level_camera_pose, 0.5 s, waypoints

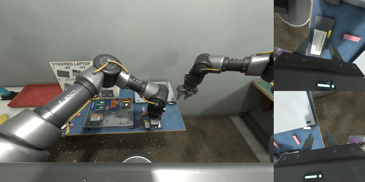R 319 555 392, 0 100 0, 100 0 4, 43. L 93 611 236, 1 100 0, -5 0 100, 67. Base. Head 0 50. Camera 644, 0 77 64, 100 0 0
R580639348500600500600500504043 L523653309501600500495500600067 B500500500 E500500

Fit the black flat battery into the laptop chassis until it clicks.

R580639348500600500600500505043 L523657309501600500496500600067
